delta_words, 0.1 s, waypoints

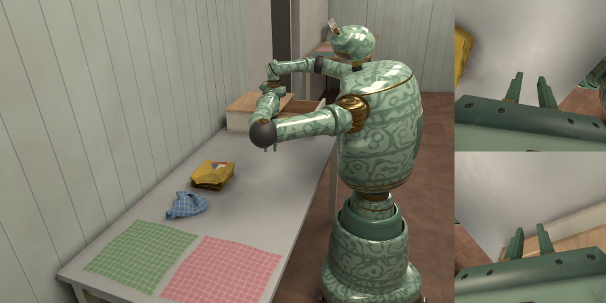R 189 588 1671, -2 100 -4, -81 0 59, 25. L 124 634 1312, 1 100 9, 100 0 -9, 28. Base. Camera 1558, -4 43 90, 100 9 0

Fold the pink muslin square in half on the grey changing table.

R left 5 down 1 near 4 ccw 3 L right 2 away 3 ccw 1 B500500500
